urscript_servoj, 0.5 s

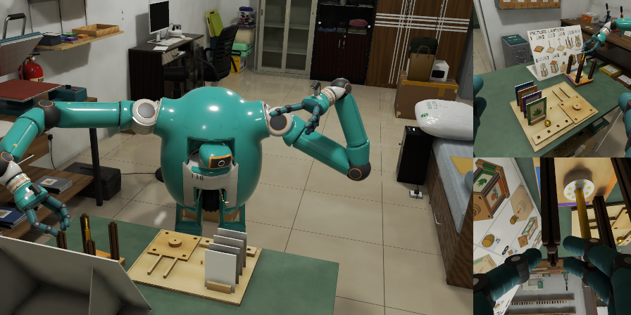R joints 63 94 -56 78 -33 66 10, 520 -408 165, 28 68 -68, -92 40 1, 20, tips 0 -19 145, 12 19 146, -12 18 146. L joints 34 60 62 142 -61 89 -72, 280 247 413, 59 -75 -29, -78 -62 2, 126, tips 0 75 145, 12 -74 147, -12 -74 147. Torso joints 452. Base. Camera 1618 30 873, -91 4 -40, 2 100 4
servoj([1.1065, 1.6405, -0.9820, 1.3601, -0.5724, 1.1571, 0.1777]) # right
rq_move(214) # right
set_thumb([0.000, -0.019, 0.145]) # right
set_index([0.012, 0.019, 0.146]) # right
set_middle([-0.012, 0.018, 0.146]) # right
servoj([0.5988, 1.0418, 1.0898, 2.4796, -1.0568, 1.5610, -1.2491]) # left
rq_move(0) # left
set_thumb([0.000, 0.075, 0.145]) # left
set_index([0.012, -0.074, 0.147]) # left
set_middle([-0.012, -0.074, 0.147]) # left
set_torso([0.452])
set_base([0.000, 0.000, 0.0000])

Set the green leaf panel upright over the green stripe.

servoj([1.3088, 1.6702, -0.9423, 1.5354, -0.7615, 1.2260, 0.5298]) # right
rq_move(242) # right
set_thumb([0.000, -0.013, 0.144]) # right
set_index([0.012, 0.014, 0.146]) # right
set_middle([-0.012, 0.014, 0.146]) # right
servoj([0.5979, 1.0404, 1.0889, 2.4795, -1.0576, 1.5614, -1.2501]) # left
set_base([0.000, 0.000, 0.0001])
